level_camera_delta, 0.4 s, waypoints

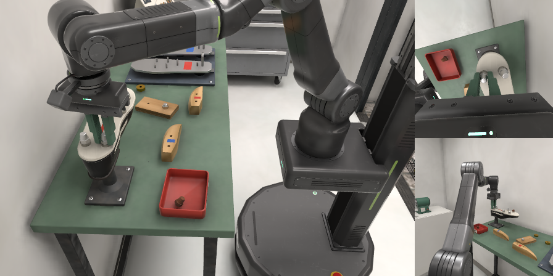R -198 426 494, 0 100 0, -98 0 17, 16. Base. Camera 595, 1 65 76, 100 -2 0

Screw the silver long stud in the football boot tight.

R500500501500522500484 B500500500
